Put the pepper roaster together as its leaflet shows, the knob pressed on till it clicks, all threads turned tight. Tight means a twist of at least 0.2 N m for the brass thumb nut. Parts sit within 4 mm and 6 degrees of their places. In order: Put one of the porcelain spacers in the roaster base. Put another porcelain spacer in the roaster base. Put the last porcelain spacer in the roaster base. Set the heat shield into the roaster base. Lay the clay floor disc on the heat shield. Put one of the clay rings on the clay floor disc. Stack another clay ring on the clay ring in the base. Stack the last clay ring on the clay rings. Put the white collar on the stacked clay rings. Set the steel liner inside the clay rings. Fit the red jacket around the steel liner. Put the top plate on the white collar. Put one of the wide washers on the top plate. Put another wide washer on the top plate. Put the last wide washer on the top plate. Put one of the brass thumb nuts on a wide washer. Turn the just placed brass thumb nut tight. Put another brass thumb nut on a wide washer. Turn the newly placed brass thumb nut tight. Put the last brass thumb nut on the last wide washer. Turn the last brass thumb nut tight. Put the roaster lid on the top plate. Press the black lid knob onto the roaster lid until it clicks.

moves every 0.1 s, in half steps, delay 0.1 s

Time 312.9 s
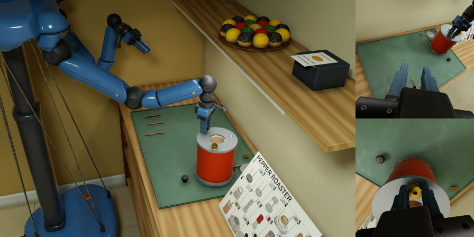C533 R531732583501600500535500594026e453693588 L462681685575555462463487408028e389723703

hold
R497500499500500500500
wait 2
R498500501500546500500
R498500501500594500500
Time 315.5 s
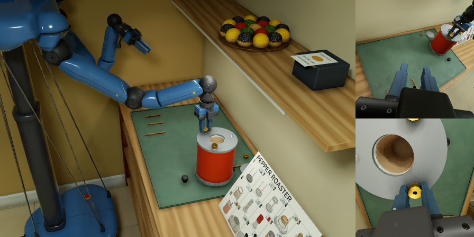C533 R531732583500600500405501467025e453693588 L462681685575555462463487408028e389723703

R496498502502610499500
R498498501502610499500
R498498501500610500500
R498498501501608502510
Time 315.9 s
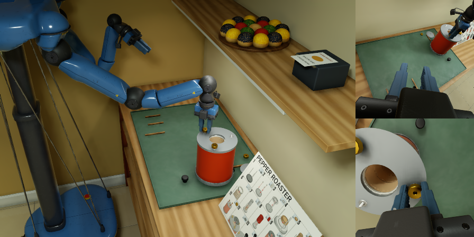C533 R531732583501600500413501549025e453693588 L462681685575555462463487408028e389723703

R498498501501608502500
R498498501500594500500
R498498501500518500500
R498498501500434500500
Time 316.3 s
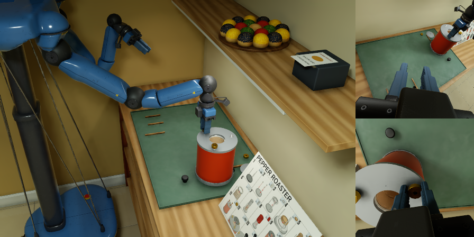C533 R531732583500600500473500596025e453693588 L462681685575555462463487408028e389723703

R498498501500398500500
R499500498500392500500
R499500498500390500500
R500500500500390500500
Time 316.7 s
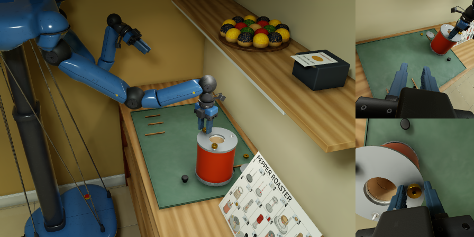C533 R531732583500600500421500561035e453693588 L462681686575555462463487408028e389723703

R500500500500390500500
R500498500499390498500
R500498500499390498500
R498500501500390500500
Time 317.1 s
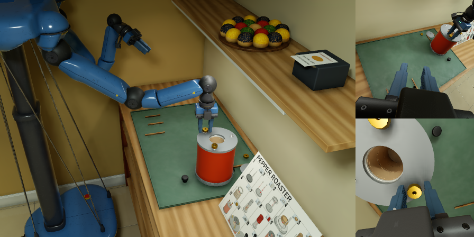C533 R531732583501600500402501482035e453693588 L462681685575555462463487408028e389723703

R498500501500392500500
R500498500500392500500
R500500500498390501500
R500500500498390501500
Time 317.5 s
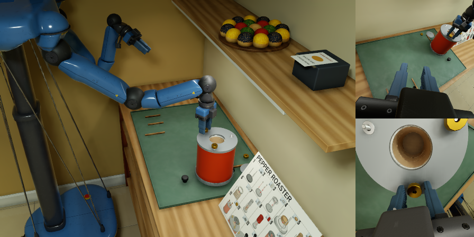C533 R531732583501600501447501415035e453693588 L462681685575555462463487408028e389723703

R500498500500390500500
R500498500500390500500
R499498498499392498500
R500500500499392498500
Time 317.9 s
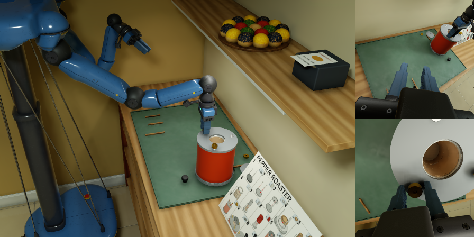C533 R531732583500600500529500404035e454693588 L462681685575555462463487408028e389723703

R498500501500390500500
R498500501500390500500
R500498500500392500500
R500500500497390499500
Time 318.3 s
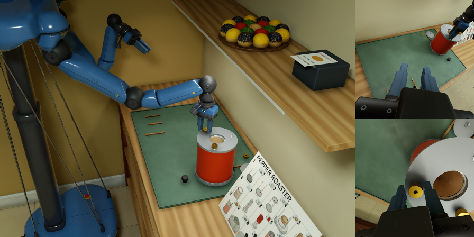C533 R531732583501600501590500457035e453693588 L462681685575555462463487408028e389723703

R500500500499390498500
R498500501500390500500
R499498498500392500500
R500498500500392500479
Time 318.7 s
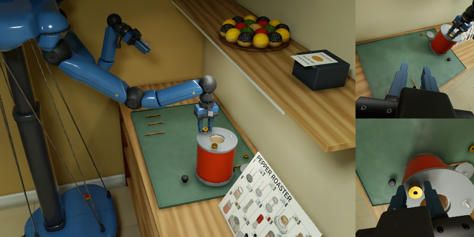C533 R531732583501600500592499538035e453693588 L462681685575555462463487408028e389723703

R500498500499390498500
R500500500499398498500
R498500501500436500500
hold
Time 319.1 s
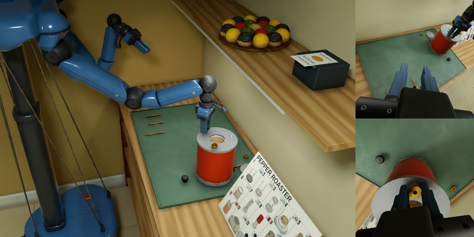C533 R531732583501600500536499593025e453693588 L462681685575555462463487408028e389723703

hold
hold
hold
hold
R497500499500546500500
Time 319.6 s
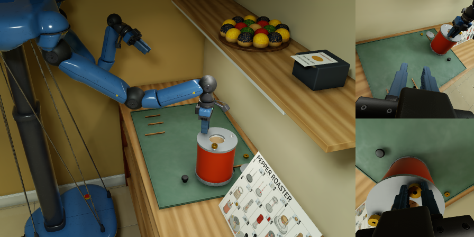C533 R531732583501600501527499596025e453693588 L462681685575555462463487408028e389723703

R497500499500594500500
R497500499500610500500
R497500499501610502500
R497500499501610502500
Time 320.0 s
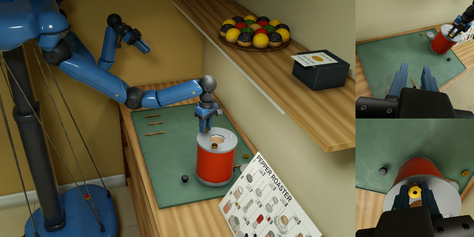C533 R531732583501600500580499560025e453693588 L462681686575555462463487408028e389723703

R497500499501608502500
R497500499501610502500
R497500499501610502500
R497500499501610502500
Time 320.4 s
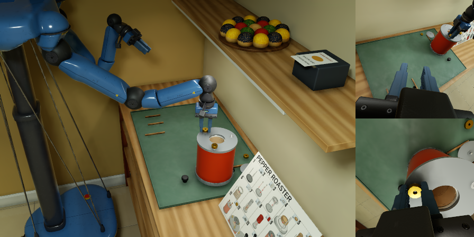C533 R531732583501600500598499480025e453693588 L462681686575555462463487408028e389723703

R497500499501610502500
R497500499501610502500
R497500499501610502500
R497500499501610502500
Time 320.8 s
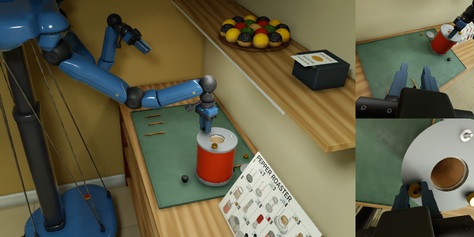C533 R531732583501600500551499414025e453693588 L462681686575555462463487408028e389723703

R496500500503610501500
R496500500502610499500
R497500499501608502500
R497500499501610502500
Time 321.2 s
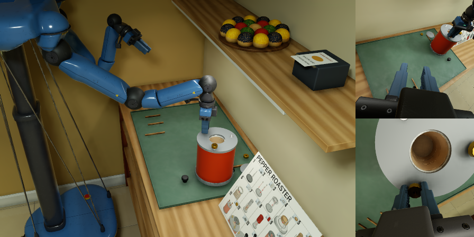C533 R531732583501600500471500404025e453693588 L462681685575555462463487408028e389723703

R497500499500610500500
R497500499500610500500
R497500499502608499500
R497500499502610499500
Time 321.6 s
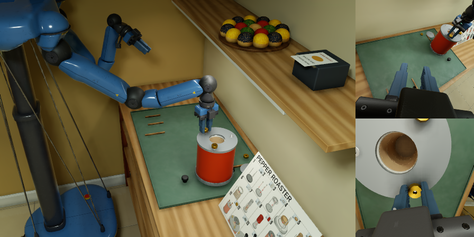C533 R531732583500600500409500458025e454693588 L462681686575555462463487408028e389723703

R498500501500610500500
R498498501500610500500
R498498501500610500500
R497498499500610500500
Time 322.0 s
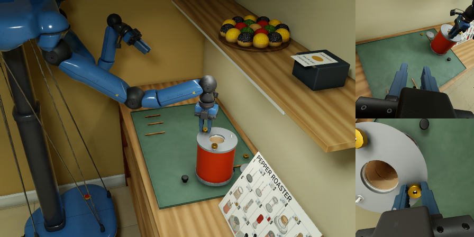C533 R531732583501600500408501539025e453693588 L462681685575555462463487408028e389723703

R497498499502610499510
R497498499502610499500
R498498501501594502500
R498498501501516502500
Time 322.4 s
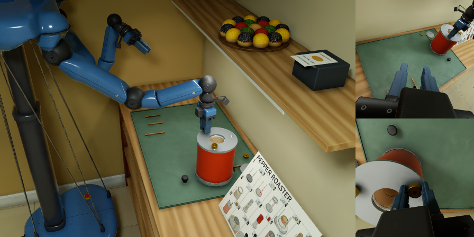C533 R531732583501600500467500594034e453693588 L462681686575555462463487408028e389723703

R500498500500434500500
R500500500499396498500
R500500500499390498500
R500500500500390500500
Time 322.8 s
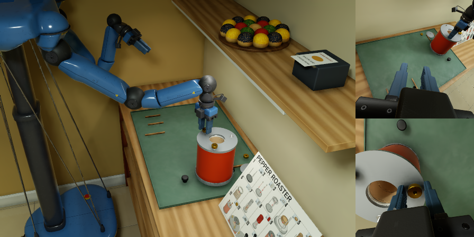C533 R531732583501600500427500569035e453693588 L462681685575555462463487408028e389723703

R500498500500392500500
R498498501500392500500
R497500499500390500500
R500500500500390500500
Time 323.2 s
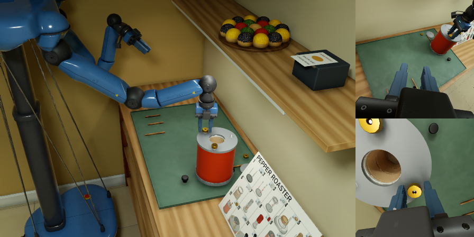C533 R531732583500600501400500492035e453693588 L462681685575555462463487408028e389723703

R500500500499390498500
R500498500499390498500
R500500500498392501500
R500500500498392501500
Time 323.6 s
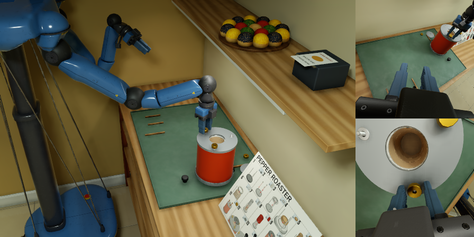C533 R531732583501600500439501420035e453693588 L462681685575555462463487408028e389723703

R498498501500392500500
R498498501500390500500
R499500498500390500500
R500500500500390500500
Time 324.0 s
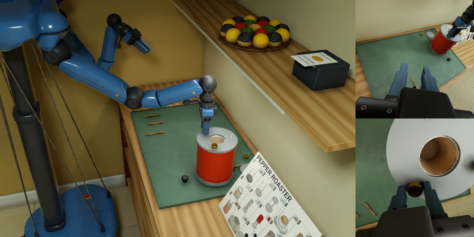C533 R531732583500600500518500402035e453693588 L462681685575555462463487408028e389723703

R500498500499392498500
R500498500499392498500
R498500501500390500500
R498500501500390500500
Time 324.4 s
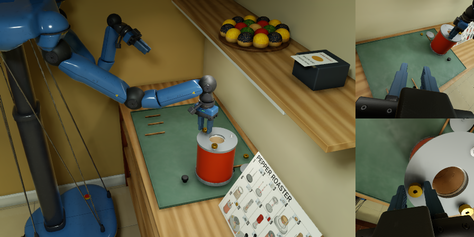C533 R531732583501600500585500448035e453693588 L462681685575555462463487408028e389723703

R500500500499392498500
R499500498497390499500
R499500498498390501500
R500498500500390500500
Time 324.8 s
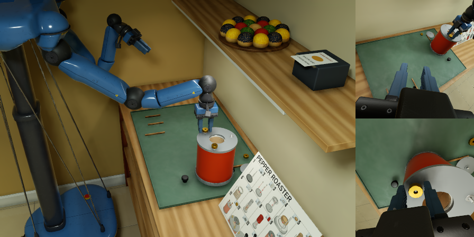C533 R531732583501600500596499528035e453693588 L462681685575555462463487408028e389723703

R500498500500390500479
R498500501500392500500
R498500501500398500500
R500498500499436498500
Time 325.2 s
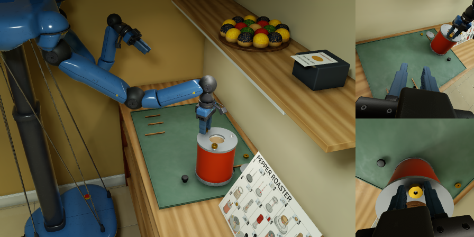C533 R531732583500600500544500590035e453693588 L462681685575555462463487408028e389723703

hold
R500498500500498500500
hold
hold
hold
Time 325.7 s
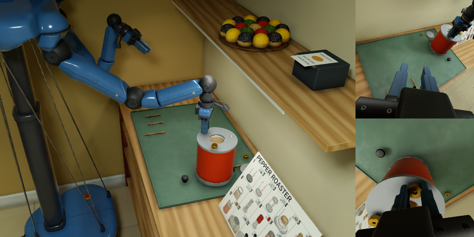C533 R531732583501600500527500596024e453693588 L462681685575555462463487408028e389723703

R500498500500540500500
R499498498500578500500
R499498498500590500500
R499498498500592500500
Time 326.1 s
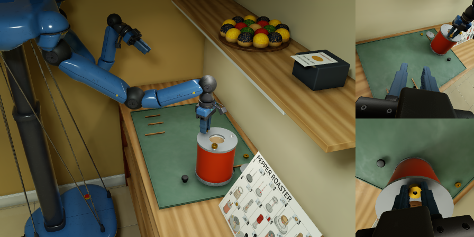C533 R531732583501600500561500580024e453693588 L462681686575555462463487408028e389723703

R499498498502594499500
R499498498502592499500
R499498498502592499500
R497498499502594499500
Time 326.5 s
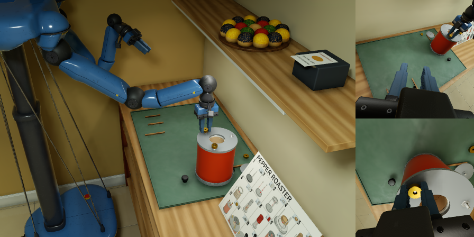C533 R531732583500600500598500521024e453693588 L462681686575555462463487408028e389723703

R497498499502594499500
R497498499502592499500
R497498499500592500500
R497498497500592500500
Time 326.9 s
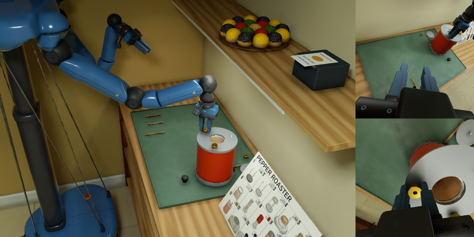C533 R531732583501600500588499452024e453693588 L462681686575555462463487408028e389723703

R497498497502592499500
R495498498502594499500
R496498500500594500500
R496498500501592502500
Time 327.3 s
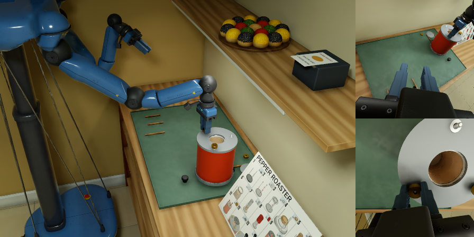C533 R531732583501600500535500406024e453693588 L462681686575555462463487408028e389723703

R496498500503592501500
R496498500503592501500
R496498500503592501500
R496498500503592501500
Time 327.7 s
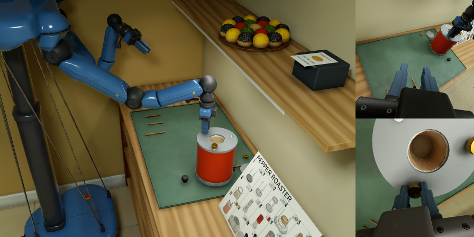C533 R531732583501600500466500406024e453693588 L462681685575555462463487408028e389723703

R496498500503594501500
R496498500503594501500
R496498502502592499500
R496498502502592499500
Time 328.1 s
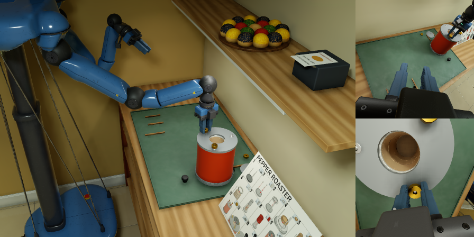C533 R531732583500600500413500451024e453693588 L462681685575555462463487408028e389723703

R496498502502592499500
R496498502502592499500
R496498502502592499500
R496498502502592499500
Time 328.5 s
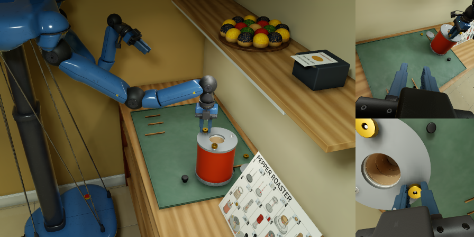C533 R531732583500600499402500519024e453693588 L462681685575555462463487408028e389723703

R498498501502594499500
R498498501502594499500
R498498501502592499500
R498496501502586499500
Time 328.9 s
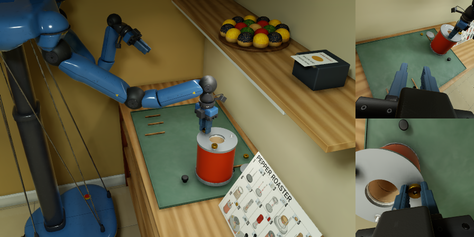C533 R531732583500600500438500579024e453693588 L462681685575555462463487408028e389723703

R498496501502552499500
R498496501500518500500
hold
hold
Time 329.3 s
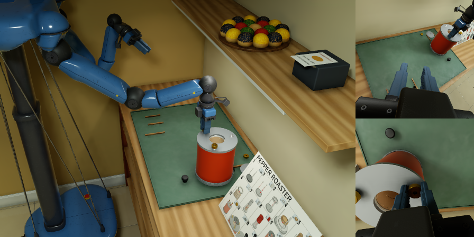C533 R531732583500600500466500594024e453693588 L462681685575555462463487408028e389723703

hold
hold
hold
R496494502
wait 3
R496494502500500500511
hold
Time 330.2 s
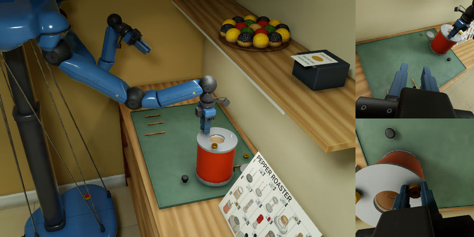C533 R531732583500600500466500594024e453693588 L462681685575555462463487408028e389723703

hold
hold
hold
hold
R500500500500494500500
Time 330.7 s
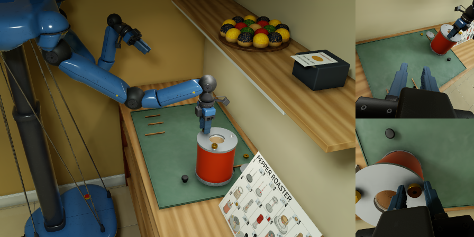C533 R531731583500600500466500594035e453693588 L462681685575555462463487408028e389723703

R502500499500454500500
R501500497500412500500
R499500498500394500500
R498500501500390500500
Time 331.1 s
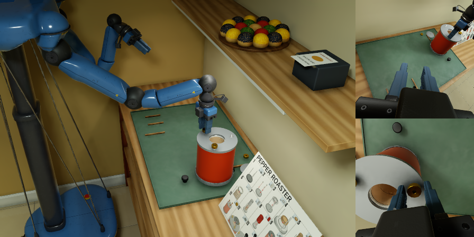C533 R531731583500600500436500577035e453693588 L462681685575555462463487408028e389723703

R498498501500390500500
R498498501500392500500
R500500500500392500500
R500500500500390500479
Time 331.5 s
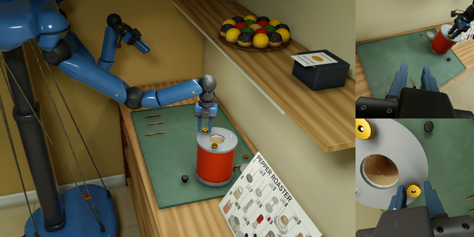C533 R531731583500600500400500505035e453693588 L462681685575555462463487408028e389723703

R500500500500390500500
R500500500499398498500
R500498500499438498500
R497498499500478500500
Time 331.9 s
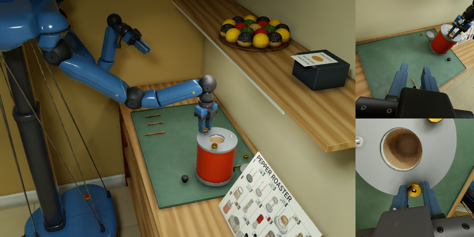C533 R531732583501600500428501430026e453693588 L462681685575555462463487408028e389723703

hold
hold
hold
hold
R497498499501540502500
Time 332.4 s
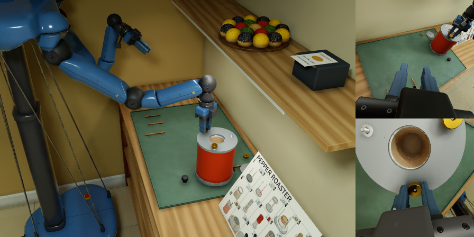C533 R531732583501600500435501424026e453693588 L462681686575555462463487408028e389723703

R497498499501578502500
R497498499500590500500
R496498500500594500500
R497498499500594500500
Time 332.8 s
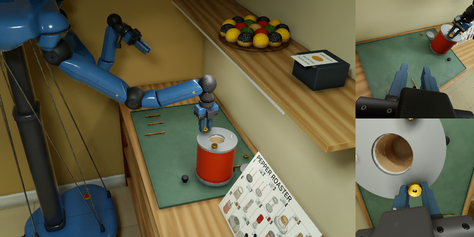C533 R531732584501600500405501468026e453693588 L462681686575555462463487408028e389723703

R497498497501594502500
R497498497501594502500
R494498496500590500500
R497498499500476500500
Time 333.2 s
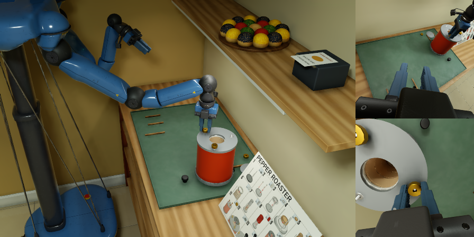C533 R531732584501600500406501535024e453693588 L462681686575555462463487408028e389723703

hold
hold
hold
hold
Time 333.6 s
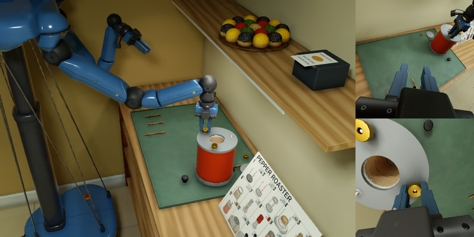C533 R531732583501600500402501519024e453693588 L462681685575555462463487408028e389723703

R498498501500516500500
R498498501500534500500
R498498501500528500500
hold
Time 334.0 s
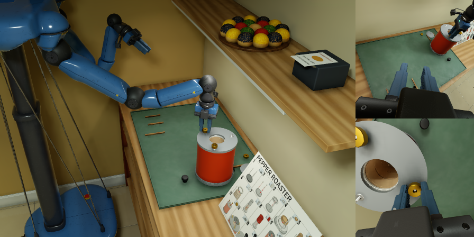C533 R531732583501600500405501531024e453693588 L462681685575555462463487408028e389723703

hold
R498498501500506500511
hold
hold
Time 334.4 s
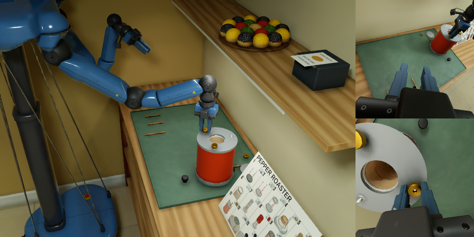C533 R531732583501600500405501533025e453693588 L462681685575555462463487408028e389723703

hold
R498496501
R499482498
R502466495499500498500
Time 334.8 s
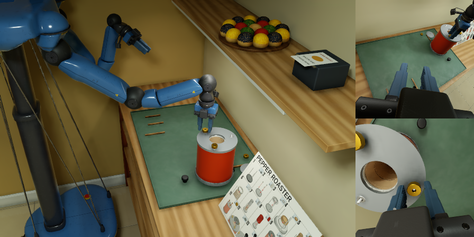C533 R531731584501600500406500534035e453693588 L462681685575555462463487408028e389723703

R511464480497496493500
R515474460493492485509
R498486437489488481500
R477494418485484476500
